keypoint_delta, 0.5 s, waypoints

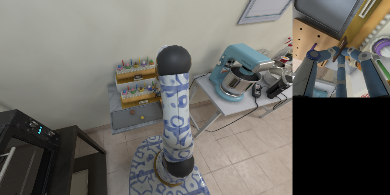R 96 616 540, 3 100 3, -25 -2 97, 3, tips 0 -13 146, 6 4 146, -7 4 146. Base. Head -14 51. Camera 723, 0 78 63, 100 0 0

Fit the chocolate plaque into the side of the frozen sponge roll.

R392518476501499511504498502t500505498i495496497m506495496 B500500500 E501500
